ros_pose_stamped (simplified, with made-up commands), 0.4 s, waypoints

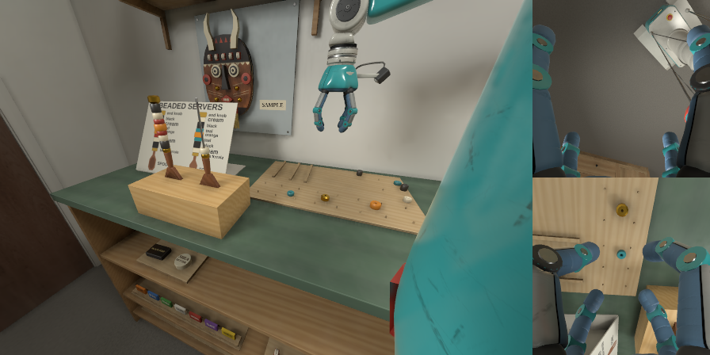R 317 -520 1027, 0 0 -100, 34 94 0, 53, tips 0 -33 123, 33 0 123, 0 33 123, -33 0 123. L 454 161 1274, 0 0 -100, 0 -100 0, 126, tips 0 73 123, 73 0 123, 0 -73 123, -73 0 123. Base. Head -49 26. Camera 137 -69 1103, 59 -68 -44, -75 -66 0
right_pose: {position: {x: 0.3167, y: -0.5196, z: 1.0271}, orientation: {x: -0.173, y: -0.985, z: 0.001, w: 0.001}}
right_gripper: {position: 0.0529}
right_thumb: {thumb_x: 0.0000, thumb_y: -0.0333, thumb_z: 0.1229}
right_index: {index_x: 0.0331, index_y: 0.0000, index_z: 0.1234}
right_middle: {middle_x: 0.0000, middle_y: 0.0330, middle_z: 0.1230}
right_ring: {ring_x: -0.0331, ring_y: 0.0000, ring_z: 0.1231}
left_pose: {position: {x: 0.4544, y: 0.1607, z: 1.2738}, orientation: {x: 1.000, y: -0.002, z: 0.000, w: 0.001}}
left_gripper: {position: 0.1261}
left_thumb: {thumb_x: 0.0000, thumb_y: 0.0727, thumb_z: 0.1231}
left_index: {index_x: 0.0728, index_y: 0.0000, index_z: 0.1231}
left_middle: {middle_x: 0.0000, middle_y: -0.0728, middle_z: 0.1231}
left_ring: {ring_x: -0.0728, ring_y: 0.0000, ring_z: 0.1231}
base: {forward: 0.0000, left: 0.0000, turn_left: 0.000}
head: {pan: -0.849, tilt: 0.451}

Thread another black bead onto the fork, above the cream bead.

right_pose: {position: {x: 0.2517, y: -0.6045, z: 0.9684}, orientation: {x: -0.411, y: -0.912, z: 0.000, w: 0.002}}
right_gripper: {position: 0.0534}
right_thumb: {thumb_x: 0.0000, thumb_y: -0.0330, thumb_z: 0.1225}
right_index: {index_x: 0.0330, index_y: 0.0000, index_z: 0.1226}
right_middle: {middle_x: 0.0000, middle_y: 0.0330, middle_z: 0.1236}
right_ring: {ring_x: -0.0335, ring_y: 0.0000, ring_z: 0.1230}
left_pose: {position: {x: 0.4544, y: 0.1605, z: 1.2738}, orientation: {x: 1.000, y: -0.002, z: 0.001, w: 0.001}}
base: {forward: 0.0001, left: 0.0000, turn_left: 0.000}
